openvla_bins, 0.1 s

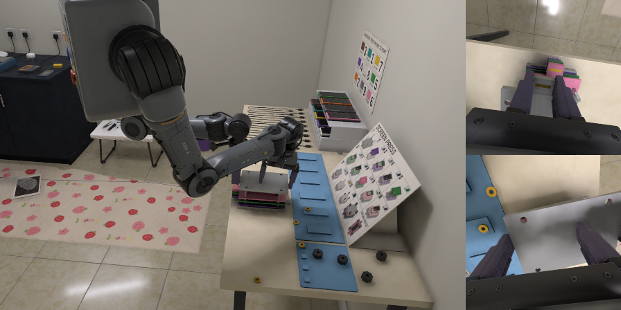R 151 93 1217, -15 84 53, -98 -19 1, 94. L 12 82 1251, -6 85 52, 11 -52 85, 30. Base. Camera 828, 3 -86 -52

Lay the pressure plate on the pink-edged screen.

128 128 128 128 128 128 255 128 128 128 128 128 128 57 130 133 130
